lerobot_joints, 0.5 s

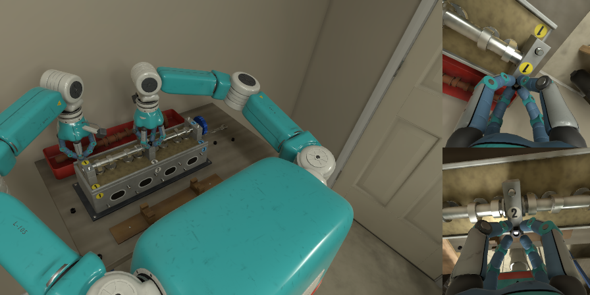R joints 103 31 -66 81 101 -101 -144, 470 -36 167, 0 0 -100, -79 -62 0, 20, tips 0 -17 123, 17 0 123, 0 17 123, -17 0 123. L joints 101 45 -71 78 -79 99 -139, 530 151 165, 1 0 -100, -96 27 -1, 9, tips 0 11 123, 11 0 122, 0 -11 123, -11 0 122. Torso joints 335. Base. Camera -132 300 732, 52 -57 -64, -66 -74 12
{"right_j1.pos": 102.8, "right_j2.pos": 30.9, "right_j3.pos": -65.8, "right_j4.pos": 81.4, "right_j5.pos": 100.5, "right_j6.pos": -100.9, "right_j7.pos": -144.4, "right_grip.pos": 16, "right_thumb_x.pos": 0.0, "right_thumb_y.pos": -16.8, "right_thumb_z.pos": 122.7, "right_index_x.pos": 16.6, "right_index_y.pos": 0.0, "right_index_z.pos": 122.7, "right_middle_x.pos": 0.0, "right_middle_y.pos": 17.0, "right_middle_z.pos": 123.1, "right_ring_x.pos": -16.8, "right_ring_y.pos": 0.0, "right_ring_z.pos": 122.7, "left_j1.pos": 100.9, "left_j2.pos": 44.6, "left_j3.pos": -70.7, "left_j4.pos": 78.3, "left_j5.pos": -78.6, "left_j6.pos": 98.9, "left_j7.pos": -139.2, "left_grip.pos": 7, "left_thumb_x.pos": 0.0, "left_thumb_y.pos": 11.0, "left_thumb_z.pos": 123.1, "left_index_x.pos": 11.0, "left_index_y.pos": 0.0, "left_index_z.pos": 122.4, "left_middle_x.pos": 0.0, "left_middle_y.pos": -11.2, "left_middle_z.pos": 123.2, "left_ring_x.pos": -10.9, "left_ring_y.pos": 0.0, "left_ring_z.pos": 122.4, "t1.pos": 335.4, "forward.pos": 0.0, "left.pos": 0.0, "turn_left.pos": 0.0}

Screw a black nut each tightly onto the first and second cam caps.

{"right_j1.pos": 102.9, "right_j2.pos": 31.0, "right_j3.pos": -65.7, "right_j4.pos": 81.6, "right_j5.pos": 100.5, "right_j6.pos": -101.0, "right_j7.pos": -160.6, "right_grip.pos": 16, "right_thumb_x.pos": 0.0, "right_thumb_y.pos": -16.5, "right_thumb_z.pos": 122.7, "right_index_x.pos": 16.7, "right_index_y.pos": 0.0, "right_index_z.pos": 122.7, "right_middle_x.pos": 0.0, "right_middle_y.pos": 16.6, "right_middle_z.pos": 123.1, "right_ring_x.pos": -16.6, "right_ring_y.pos": 0.0, "right_ring_z.pos": 122.7, "left_j1.pos": 100.6, "left_j2.pos": 44.3, "left_j3.pos": -69.7, "left_j4.pos": 78.3, "left_j5.pos": -79.3, "left_j6.pos": 99.9, "left_j7.pos": -155.8, "left_grip.pos": 0, "left_thumb_x.pos": 0.0, "left_thumb_y.pos": 0.7, "left_thumb_z.pos": 117.8, "left_index_x.pos": -1.9, "left_index_y.pos": 0.0, "left_index_z.pos": 115.1, "left_middle_x.pos": 0.0, "left_middle_y.pos": 4.8, "left_middle_z.pos": 114.4, "left_ring_x.pos": 2.7, "left_ring_y.pos": 0.0, "left_ring_z.pos": 114.7, "t1.pos": 334.4, "forward.pos": 0.0, "left.pos": 0.0, "turn_left.pos": 0.0}
